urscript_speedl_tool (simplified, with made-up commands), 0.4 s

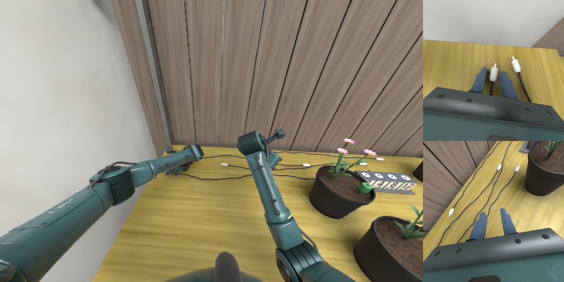R 231 386 413, 57 71 42, 58 1 -81, 30. L -209 529 499, -68 71 20, 29 0 96, 30. Base. Camera 549, 0 57 82, 100 0 0

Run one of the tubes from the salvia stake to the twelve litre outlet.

right: speedl(in_tool([0.000, 0.000, 0.000, 0.00, 0.00, 0.00]), a=5)
right: rq_move(185)
left: speedl(in_tool([-0.006, -0.001, 0.009, 0.00, 0.00, 0.00]), a=5)
left: rq_move(184)
set_base([0.000, 0.000, 0.000])
